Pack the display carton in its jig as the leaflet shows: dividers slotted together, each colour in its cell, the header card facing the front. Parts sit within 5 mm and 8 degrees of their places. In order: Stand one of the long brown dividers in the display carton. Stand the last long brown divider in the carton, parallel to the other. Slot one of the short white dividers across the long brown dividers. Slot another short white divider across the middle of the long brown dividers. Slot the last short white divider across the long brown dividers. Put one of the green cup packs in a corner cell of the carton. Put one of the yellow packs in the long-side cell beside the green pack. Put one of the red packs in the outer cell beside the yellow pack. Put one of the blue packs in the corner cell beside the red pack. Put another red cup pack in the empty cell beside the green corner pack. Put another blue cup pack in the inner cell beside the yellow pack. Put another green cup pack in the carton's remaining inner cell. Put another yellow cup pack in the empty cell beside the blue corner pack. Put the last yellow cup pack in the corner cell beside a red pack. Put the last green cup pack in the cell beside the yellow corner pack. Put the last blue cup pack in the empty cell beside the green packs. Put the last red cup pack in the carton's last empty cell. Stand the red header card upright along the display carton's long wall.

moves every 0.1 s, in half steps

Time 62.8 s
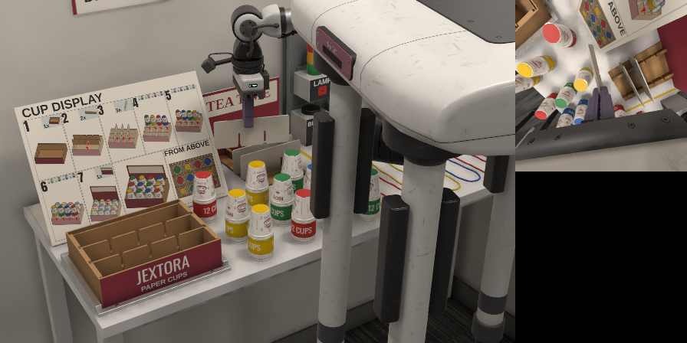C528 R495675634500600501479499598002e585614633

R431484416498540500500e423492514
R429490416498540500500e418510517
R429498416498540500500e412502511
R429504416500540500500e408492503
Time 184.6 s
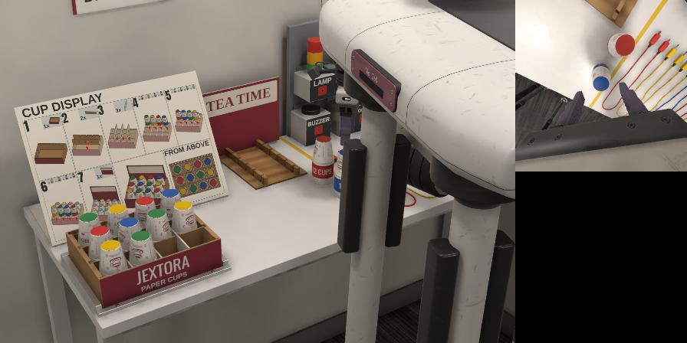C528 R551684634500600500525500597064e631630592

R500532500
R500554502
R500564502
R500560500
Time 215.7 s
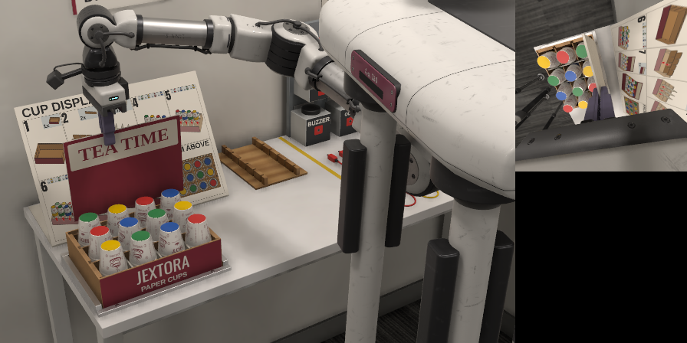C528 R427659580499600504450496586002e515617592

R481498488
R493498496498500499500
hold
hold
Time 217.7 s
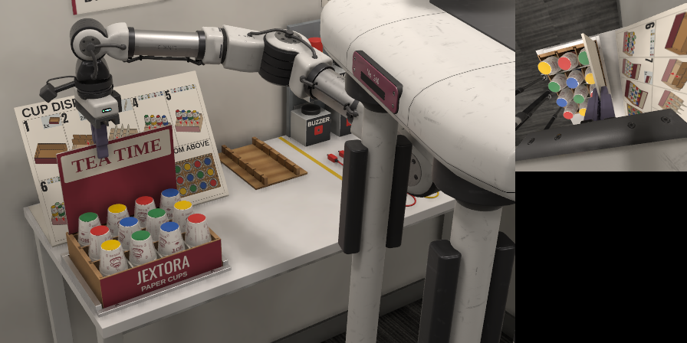C528 R425665579499600502448498586002e512621592

R497502503
hold
R500498502
R501502504500500500500
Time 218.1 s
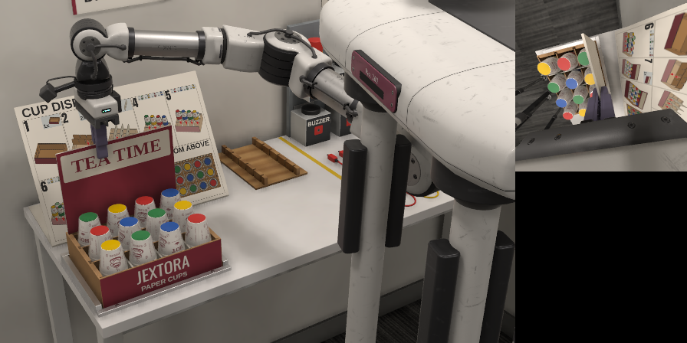C528 R424665579499600501449498586002e513621592

R500504508
R497504507
R497500505
R499500504
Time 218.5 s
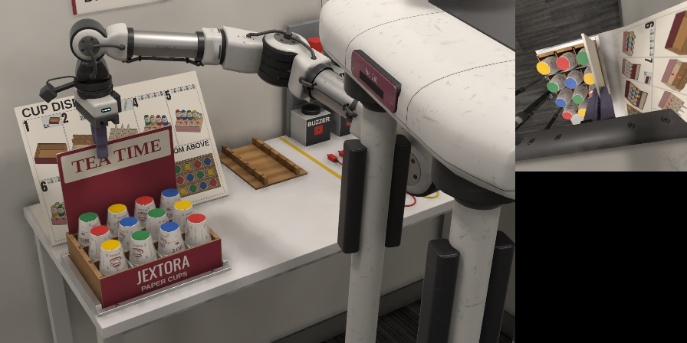C528 R424666580500600500449500586002e512622592

R499500504
hold
hold
R500508502
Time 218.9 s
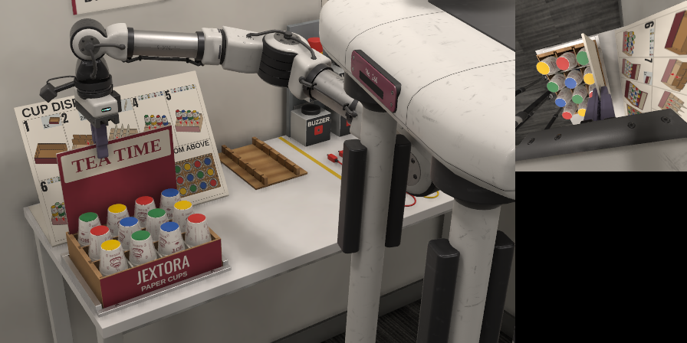C528 R424666581500600500449500586002e512622592

R500516502
R500524500
R500528500
R500536500
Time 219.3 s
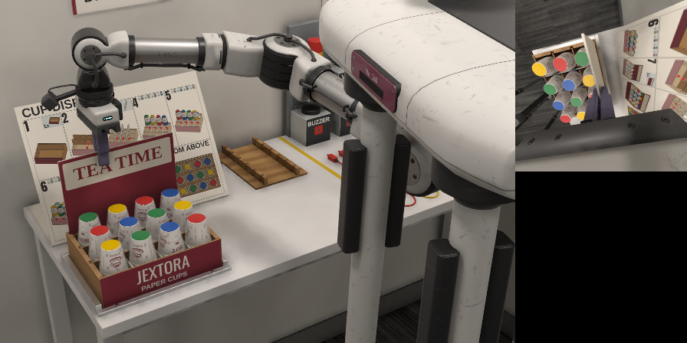C528 R424670580500600500449500586002e513624592

R500542502
R500546502500500502500
R500546502
R500538500
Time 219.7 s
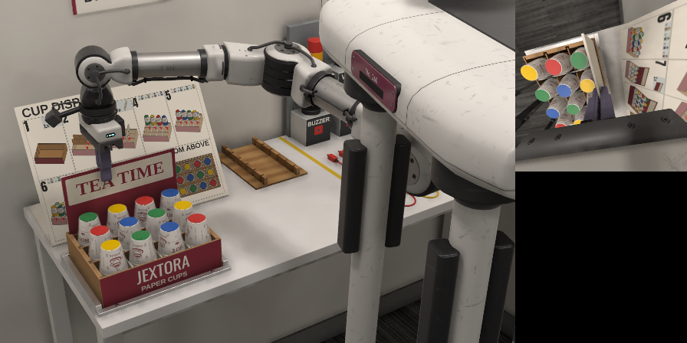C528 R425679581499600500449500586002e513628594

R500526500502500501520
R498514500
hold
hold
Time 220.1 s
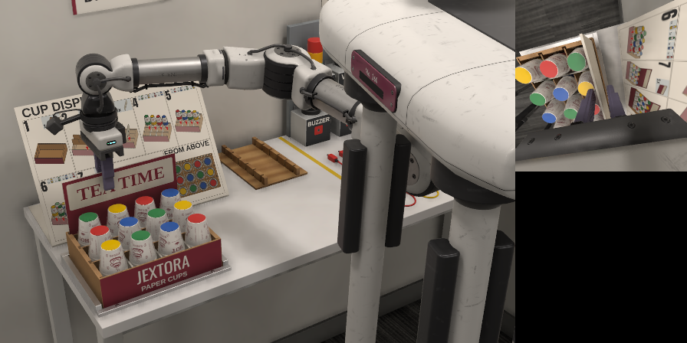C528 R424682581499600501449499586022e514629595

hold
hold
hold
hold
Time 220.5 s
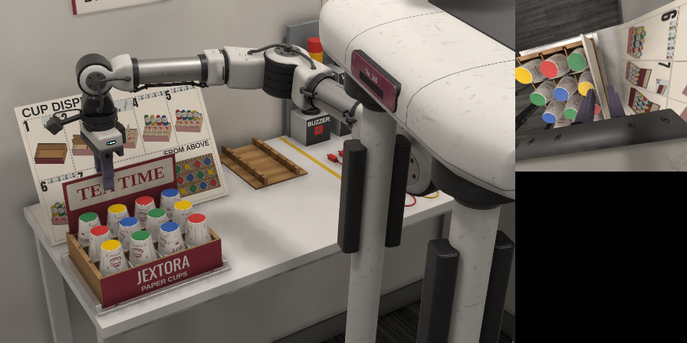C528 R424682581499600501449498586022e514629595

hold
R500484500
R500464500
R501434498
R506414490
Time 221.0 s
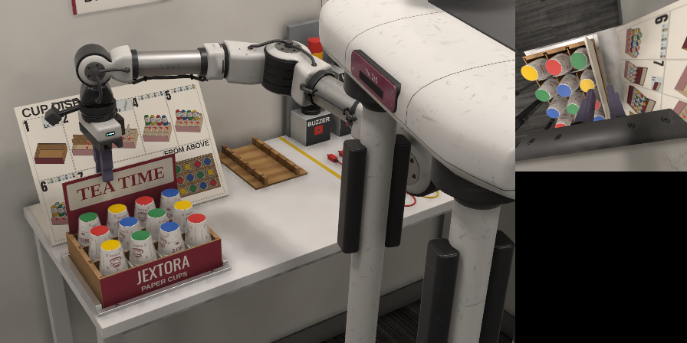C528 R424675580499600501449499586022e514626594

R518408471
R533416449
R545440430
R548462425500500498540
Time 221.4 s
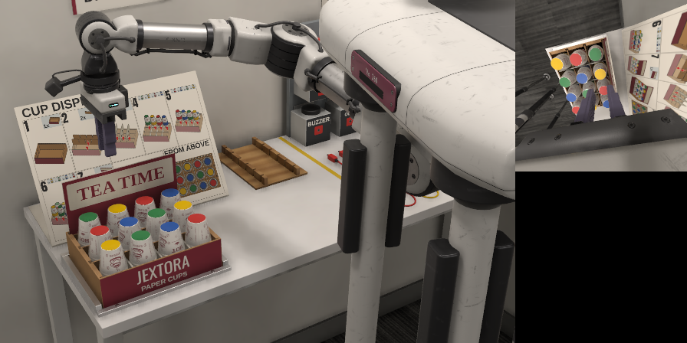C528 R430659571498600501449498586022e516617593

R540480435498500499540
R529490456498500499540
R515496476500500500540
R506498492500500500540
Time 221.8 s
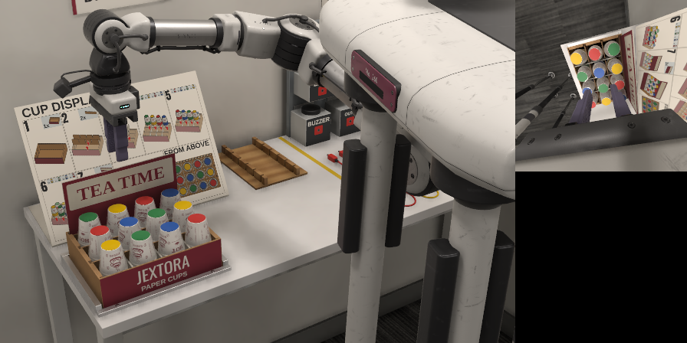C528 R436656561499600501448499586041e519615594

R500500500500500500539
hold
hold
hold
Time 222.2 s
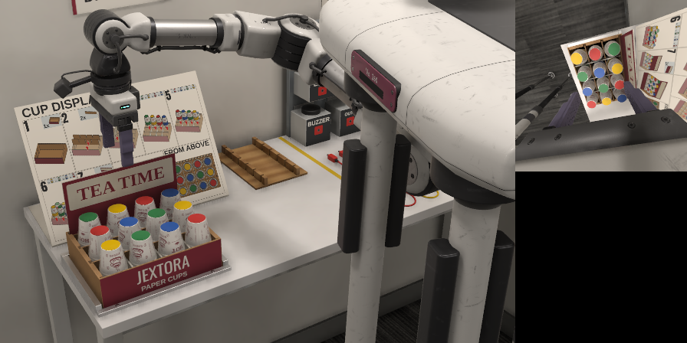C528 R436656561499600501448498586080e519615594

hold
hold
hold
hold
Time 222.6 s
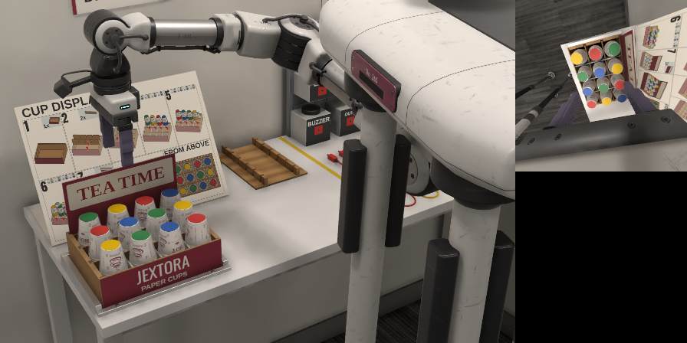C528 R436656561499600501448499586080e519615594

hold
hold
hold
hold
